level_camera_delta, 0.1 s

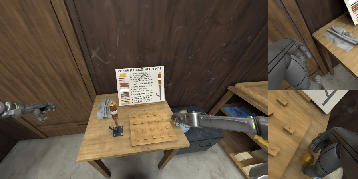R 299 596 364, 0 100 -1, -6 1 100, 36, tips 13 15 105, 20 64 105, 5 63 105, -8 34 56, -18 33 50. L -457 420 299, 34 94 -2, -5 0 -100, 26, tips 13 -13 91, 13 -66 91, 6 -37 63, -8 -33 55, -18 -33 50. Base. Camera 621, 0 62 78, 100 0 0

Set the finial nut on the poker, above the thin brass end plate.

R500510500500500500499t500500500i500500500m500500500r500500500l500500500 L500500500500500500499t500499500i500500500m500500500r500500500l500500500 B500500500
